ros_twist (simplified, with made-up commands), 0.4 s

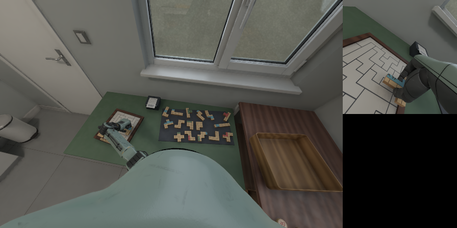R 509 453 59, 0 0 -100, 97 -23 0, 11, tips 20 35 148, 21 75 150, 9 54 76, -14 52 67. Base. Camera 102 10 941, 57 7 -82, 13 -99 0

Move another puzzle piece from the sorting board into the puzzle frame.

twist: {linear: {x: 0.004, y: 0.002, z: -0.037}, angular: {x: 0.00, y: 0.00, z: 0.00}}
gripper: {position: 0.000}
thumb: {thumb_x: 0.000, thumb_y: 0.000, thumb_z: 0.000}
index: {index_x: 0.000, index_y: 0.000, index_z: 0.000}
middle: {middle_x: 0.000, middle_y: 0.000, middle_z: 0.000}
ring: {ring_x: 0.000, ring_y: 0.000, ring_z: 0.000}
cmd_vel: {linear: {x: 0.000, y: 0.000}, angular: {z: 0.000}}
